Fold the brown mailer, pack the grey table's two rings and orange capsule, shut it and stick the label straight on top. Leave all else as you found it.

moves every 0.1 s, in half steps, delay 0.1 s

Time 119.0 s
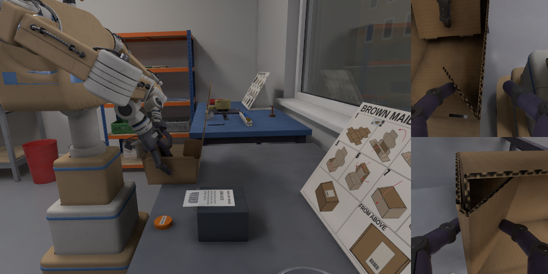C515 R468575447543589517504479598044t500473646i500533648e452502384 L449575489516567427401515493061t500539646i500461647e427514594

Rt500529489 L488500493502496499500e499506496
L524494518496490499500
L546490543491486496500
L541492561486484496500
L530494573483492499500
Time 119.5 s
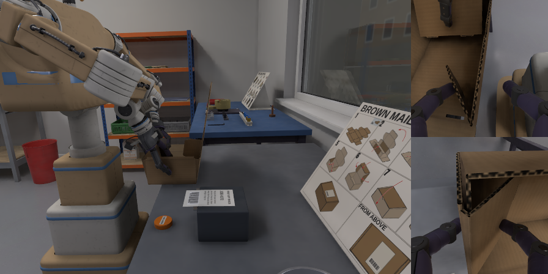C515 R468575446543589517504479598043t500473646i500533648e453502384 L450575491521566428402516487060t500539646i500462646e426514595

L523496579482508503500
Rt500529489 L534496567481520508500i500499500
Rt500529488 L555498544481524512500
L571500523482524516500
Rt500530488 L580500510484526515500
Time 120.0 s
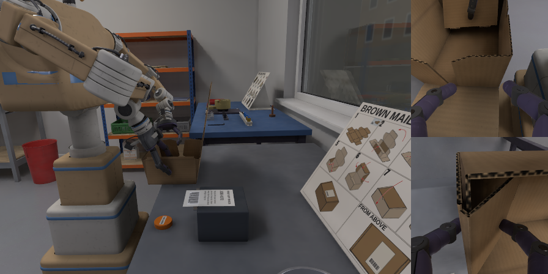C515 R468575446543589517504479598043t500473646i500533648e452502384 L460574508512554417401509492060t500539646i500462646e423505604

L563498502487520512500
L531496499
L506496498
hold
hold
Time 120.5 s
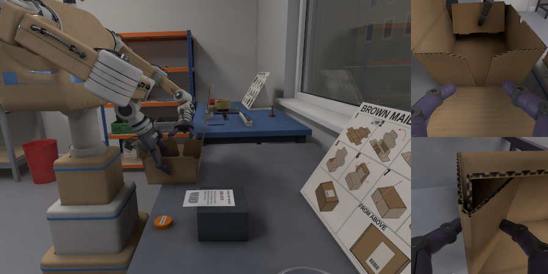C515 R468575446543589517504479598043t500474646i500533648e452502384 L472574509496547412400500505061t500539646i500462646e435506595

Lt500503501i500497501
Lt500520501i500480501
Lt500541495i500457495
Lt500552482i500447485
Lt500541481i500456481
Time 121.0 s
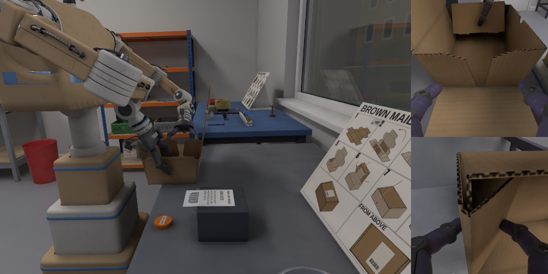C515 R468575446543589517504479598043t500474646i500533648e452502384 L472574509496547412400500504121t500569645i500432646e435506595

Lt500522486
Lt500510492
Lt500503496
Lt500501498
L499502488
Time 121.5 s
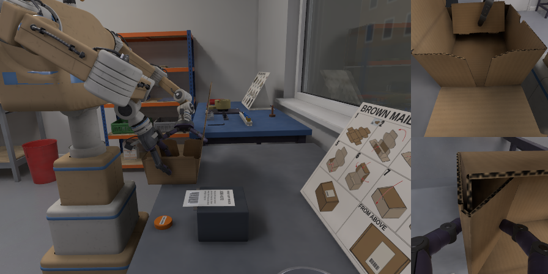C515 R468575446543589517504479598043t500474646i500533648e452502384 L472574509496547412400500504126t500601627i500398629e435506595

L497508468
L497510455
L497510453
L496508459
L497506468500500500500e515506479
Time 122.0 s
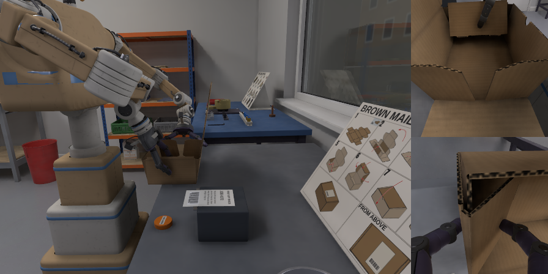C515 R468575446543589517504479598043t500474646i500533648e452502384 L472577500496547412400500505126t500601626i500398629e437510591

R498506499499500502500 L497504476e512502484
R497496497504500501500t500530487
R497488497508502500500
R497480497512502499500
R496478495514500498500i500456481
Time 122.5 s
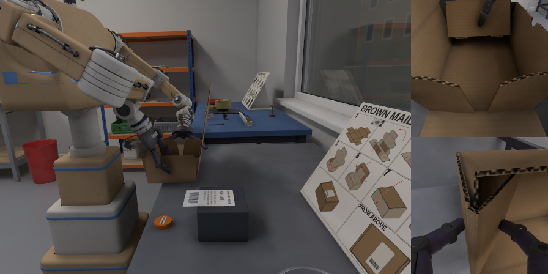C515 R468574446543588521505474596040t500475646i500532648e451502380 L472578496496547412400500505126t500601626i500398629e438511588

R496476495516500497500
R497480497513500496500t500527489 L499498496
R498488499508500498500t500526489 L498498494
Rt500525490 L498498494
L498500494
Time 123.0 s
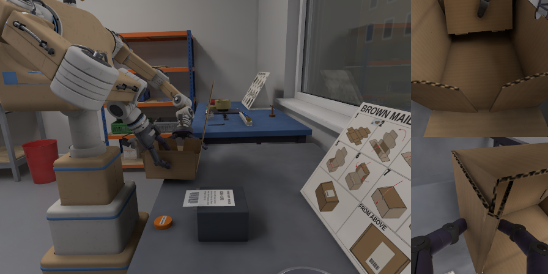C515 R467570445544585530504465593036t500477645i500530648e445501369 L472578496496547412400500505126t500601626i500398629e438511588

Rt500524490 L498500494
Rt500524491
Rt500523491
hold
Rt500523492
Rt500522492
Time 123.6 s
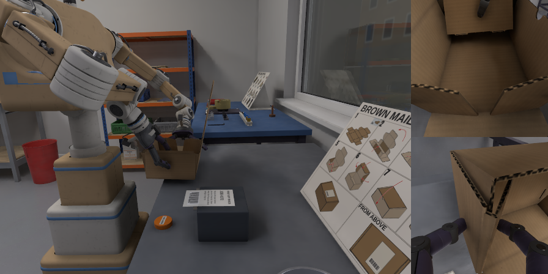C515 R467570446544584530504465593036t500477645i500529648e445501369 L472578495496547412400500505126t500601626i500398629e439511587

hold
R498494501 L497496503
Rt500522492
hold
hold
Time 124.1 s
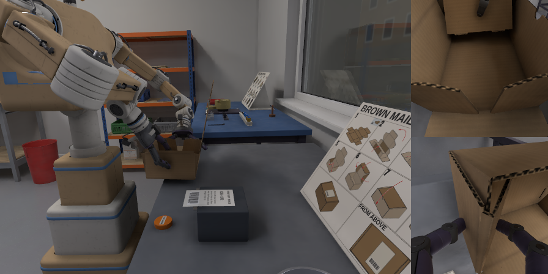C515 R467570446544584530504465593036t500475646i500528647e445501369 L472578495496547412400500505126t500601626i500398629e438511587

Lt500493508i500504504
Rt500522492
hold
Rt500522492 Lt500493505
Rt500522492 Lt500492506
L499498498t500492506i500502502
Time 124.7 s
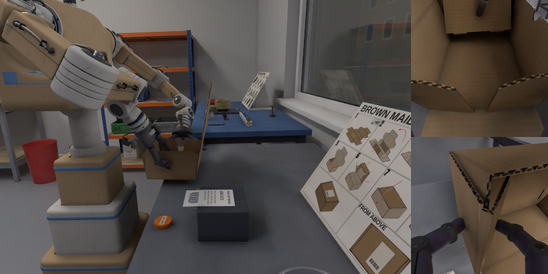C515 R468570445544584530505465593036t500475646i500527647e445501369 L472578495496547412400500505126t500596633i500401632e439511587

Li500503502
Lt500497502i500504503
Lt500500499i500505503
Lt500503496
Lt500505495i500504502
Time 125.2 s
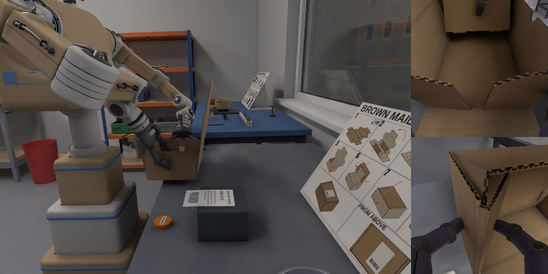C515 R468570445544585530505465593035t500473646i500525647e445501369 L472578496496547412400500505126t500592636i500402633e439511587

Lt500505495i500502501
Rt500519493i500469485 Lt500504498i500501501
R497496505t500511495i500476488 Lt500500501i500499500
R498498509499500498500t500509495i500478488 Lt500497503i500498500
R498498509498500499500t500509496i500482490e516494520 Lt500494505i500498499
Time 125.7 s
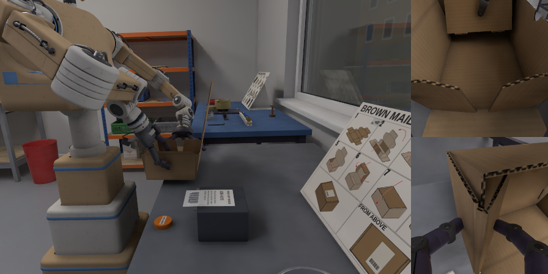C515 R467570446544584530505464593036t500471646i500524646e445501369 L472578495496547412400500505126t500599630i500403633e438511587

R498498507498500501500t500510497i500486493 Lt500491507
R498498507498500501500t500510497i500490495 Lt500491507
R496500507498500501500t500509497i500493497 Li500501500
R496500507498500501500t500509498i500497499 Li500502501
R496500507498500501500i500501501 Li500503502
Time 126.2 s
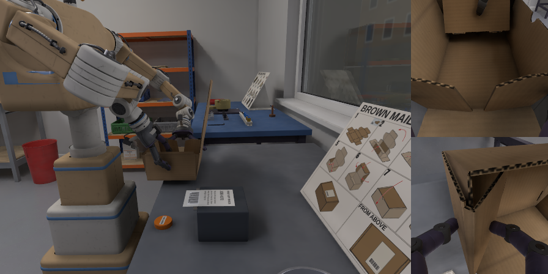C515 R468570447545585528505466594037t500466645i500519642e448500374 L472578496495547412400500506126t500593635i500401632e439511587

Rt500509499i500504502 Li500504502
Ri500506503 Li500504503
Rt500508499i500508503 Li500504504
Ri500509502
Rt500507499i500508501
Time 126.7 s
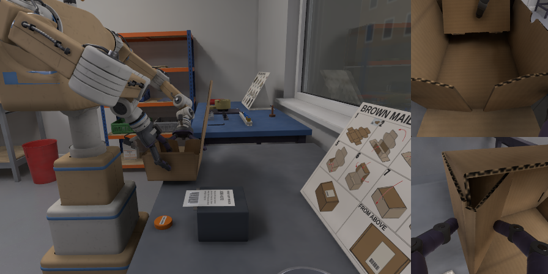C515 R468570448545585527505468594045t500465646i500527645e449501375 L472578496495547412400500506126t500593636i500401632e439511587

R497498503t500506499i500507501
Ri500506501
Rt500505500i500505501
hold
Rt500505500
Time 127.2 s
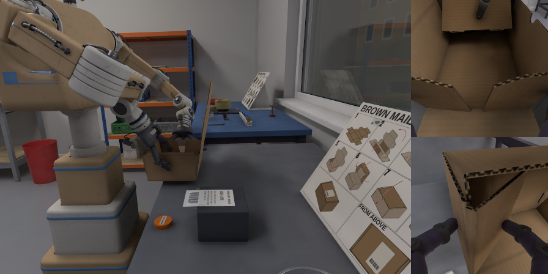C515 R468570448545585527505468594056t500465646i500538647e449501375 L472578496495547412400500505126t500592636i500401632e439511587

Rt500505499
Rt500505499
Ri500499499
R496500501t500504499 L499496496
R496502499 L501496498500500500500
R496504499502502501500i500498500
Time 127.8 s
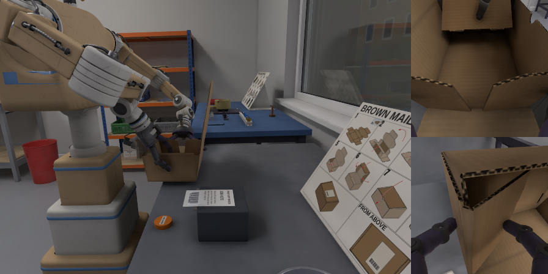C515 R468571448545585527505468594059t500463646i500539646e449501375 L472578496495547412400500505126t500592636i500401633e439511587

R495506497 L501498498500500500500
R495506497502502499500 L501498498500502500500i500500499
R495506497 L504498499i500499497
R498504499502500499500t500504500i500498500 Li500500498
Rt500503500 Li500502500
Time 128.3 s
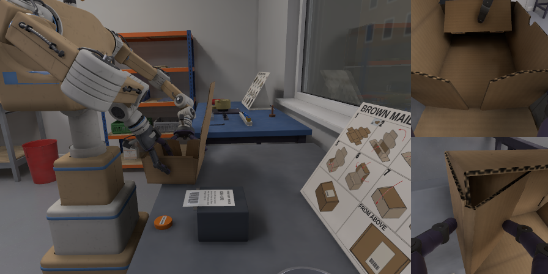C515 R467573447545585527506466594057t500464646i500538646e447503373 L473578496494547412400500507126t500590638i500402633e440510586

Li500498499
Rt500501500 Li500497500
Rt500501500 Li500504505
Rt500499500i500498500 Li500501502
hold
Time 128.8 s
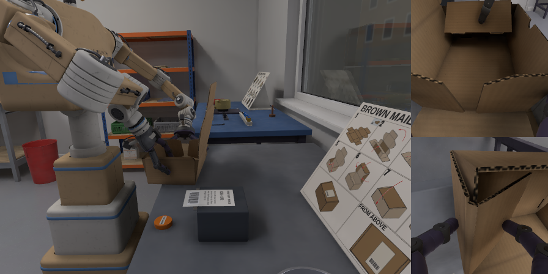C515 R467573447545585528506466594056t500465646i500538646e446503372 L473578496494547412400500507126t500589639i500400632e440510586

R496500501 Li500501500
Ri500498500 Li500500499
Rt500499500 Li500499498
Li500504501
Li500501500
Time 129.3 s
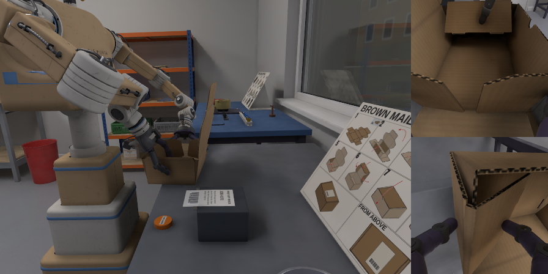C515 R467573447545585528506466594057t500463646i500537646e446503372 L473578496494547412400500507126t500589639i500401632e440510586

Lt500511489i500499499
L502496501500504500500t500516484i500494496
L507496504500506500500t500512487
L509496504500506500500t500504496i500497498
L509498504502506499500
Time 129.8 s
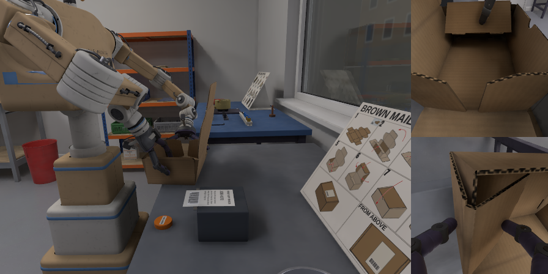C515 R467573447545585528506466594057t500463646i500537647e446503372 L474578496492547412400500509126t500600627i500398629e441510585

L510496505502508499500i500501500
L507496504t500501499
L503496497500504500500
L497498490
Ri500499500 L496498487
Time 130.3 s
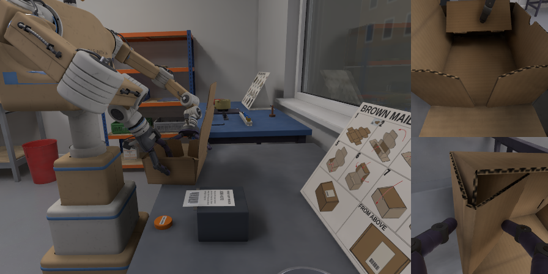C515 R467573447545585528506466594057t500463646i500536647e446503372 L477578497488547413401500514126t500601627i500400630e445508582

Ri500500501 L497500488
L496498493
hold
Ri500499500
hold
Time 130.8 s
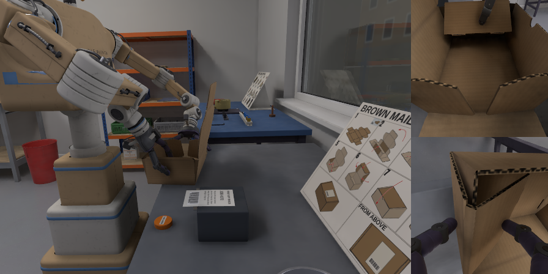C515 R467573447545585528506466594058t500463646i500537647e446503372 L476578495487547413401500515126t500601627i500400630e445509580

Lt500494507i500505505
Lt500492509
hold
Ri500499499 Lt500495505i500507505
L499498498t500493506i500510508
Lt500491507i500513509
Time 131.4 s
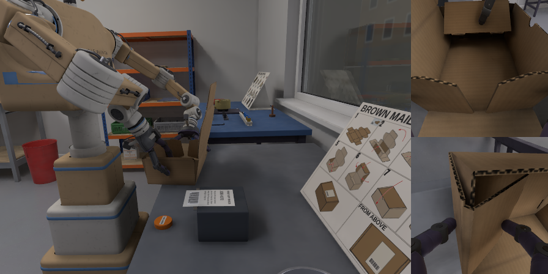C515 R467573447545585528506466594058t500462646i500536647e446503372 L476578495487547413401500515126t500595634i500403633e445509581

Lt500489507i500515510
Lt500492504i500516509
Lt500497501
Rt500502500i500501500
hold
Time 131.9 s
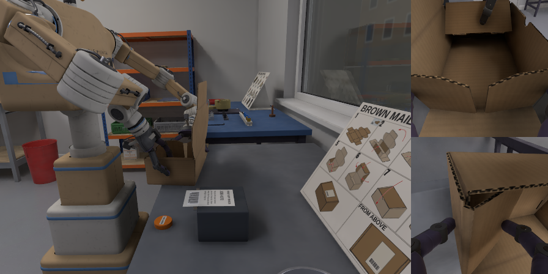C515 R467573447545585528506466594059t500461646i500537646e446503372 L477578495488547413401500514126t500591637i500411639e445509581

Rt500503500
hold
Rt500501500i500493500
R499504496496504501500t500506499i500492499
R498508494490508503500t500518497i500476495
R498508494488508503500t500528492i500465488
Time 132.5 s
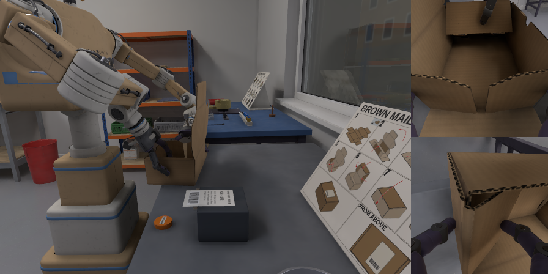C515 R467574447545585526507467594055t500462646i500534646e446503373 L477578495488547413401500514126t500591637i500411639e445509581

R501508496488508501500t500527491i500467487
R501508498490506501500t500528490i500475490e522496548
R502508499490506501500t500519495i500492499e524492545
R501510502490504501500t500511499i500503505e521492542
R501514504488500503500t500506500i500506505e516494539
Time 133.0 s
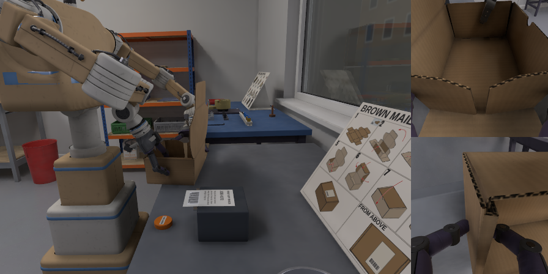C515 R467577445544589515514477596008t500482642i500506639e452503384 L477578495488547413401500514126t500592636i500411639e445509581

R500518506488500503500t500501501i500507503e514498542
R500516506490500501500t500499501i500508502e513496538
Rt500499501i500506502
Rt500499501i500505502
Rt500499500i500504501
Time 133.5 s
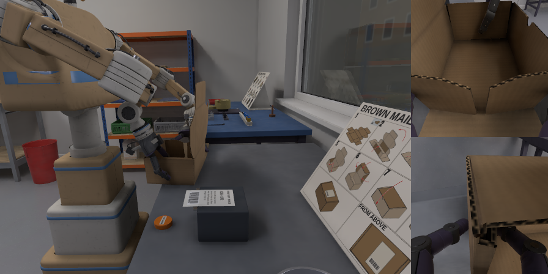C515 R467581445543590507514486598022t500479645i500518645e455502393 L477578496488547413401500514126t500592636i500411639e445509581

hold
Rt500499500i500502500
hold
Ri500501500
hold
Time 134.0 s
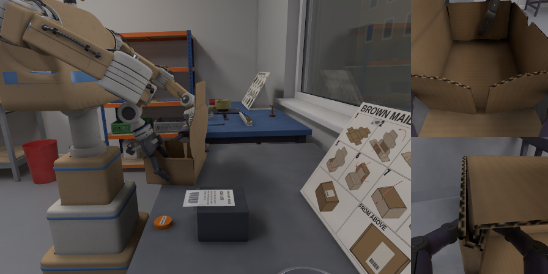C515 R467581445543590507514486598031t500475646i500523646e455502393 L477578495488547413401500514126t500592636i500411639e445509581

hold
R497498497501500502500
R498498492t500508498i500490497e507486488
R498498492503500503500t500517495i500477492e505480490
R498496492t500525490i500465483e507482488
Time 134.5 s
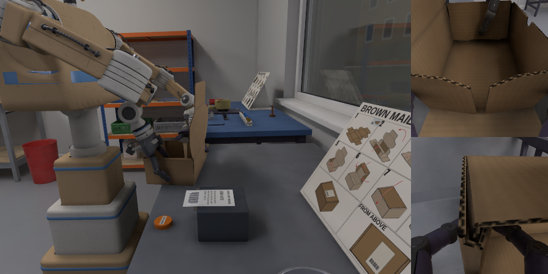C515 R467581444542591507514486598030t500476645i500523646e456501392 L476578495488547413401500514126t500592636i500411639e445509581

R498496494501500504500t500525489i500470484
R499494498503500503500t500525488i500479489
R498494499503498503500i500480491
R498494499503498503500i500479490
R497496497508500500500t500522489i500477488
